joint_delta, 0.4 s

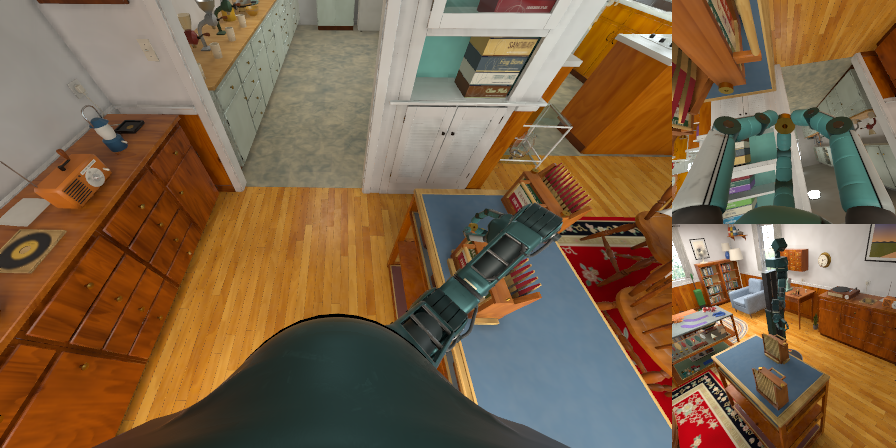R joints 52 41 83 -1 -93 -98, 514 -408 1155, 69 14 -71, 36 79 50, 19, tips 0 -17 152, 16 9 152, -15 9 152. Torso joints 840. Base. Camera 103 0 1726, 59 1 -81, 1 -100 0

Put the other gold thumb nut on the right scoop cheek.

R543504499433524170485t501507497i490491495m509495496 B500500500
